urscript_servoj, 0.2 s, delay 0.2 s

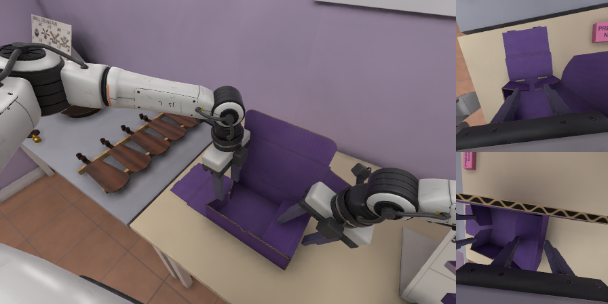R joints 94 32 -119 109 -96 42 -89, 420 -40 60, 9 36 -93, -22 -90 -37, 67. L joints 90 35 -105 98 -92 75 -40, 466 156 84, 1 0 -100, 97 -23 1, 64. Torso joints 378. Base. Camera 144 29 569, 65 26 -71, 36 -93 0
servoj([1.6468, 0.5602, -2.0733, 1.9071, -1.6725, 0.7345, -1.5472]) # right
rq_move(122) # right
servoj([1.5767, 0.6141, -1.8349, 1.7046, -1.6057, 1.3105, -0.7030]) # left
rq_move(128) # left
set_torso([0.378])
set_base([0.000, 0.000, 0.0000])

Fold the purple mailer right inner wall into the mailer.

servoj([1.6744, 0.2847, -2.1110, 1.7117, -1.5354, 0.9879, -1.5126]) # right
rq_move(182) # right
servoj([1.5655, 0.6139, -1.8410, 1.6970, -1.6068, 1.3033, -0.7120]) # left
rq_move(127) # left
set_torso([0.377])
set_base([0.000, 0.000, -0.0004])
